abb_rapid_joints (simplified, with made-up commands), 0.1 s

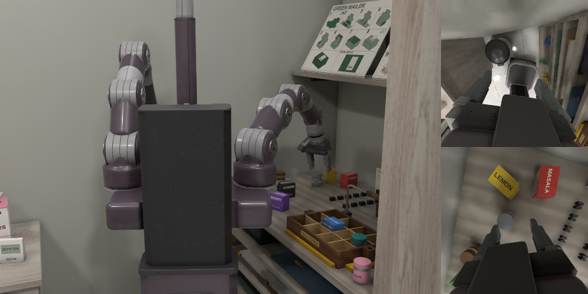R joints 29 60 6 53 -6 42 16, 595 -502 90, 24 -21 -95, -67 -74 0, 66. L joints -4 22 14 108 0 36 4, 431 162 133, 0 0 -100, 0 -100 0, 94. Torso joints 726. Base. Camera -1270 -67 605, 97 -2 -22, -2 -100 -1
T_ROB_R: MoveAbsJ [29.0,60.2,6.4,53.4,-5.7,42.1,16.5], v10, fine, tool0;
T_ROB_R: g_MoveTo 65.7;
T_ROB_L: MoveAbsJ [-4.0,22.0,14.1,107.6,0.0,36.2,4.0], v10, fine, tool0;
T_ROB_L: g_MoveTo 94.0;
Set_torso [726.5];
Set_base [0.0,0.0,0.0];

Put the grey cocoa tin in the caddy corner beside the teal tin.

T_ROB_R: MoveAbsJ [28.3,66.5,3.1,45.8,-5.6,45.6,15.6], v400, fine, tool0;
Set_base [-0.1,0.1,0.0];
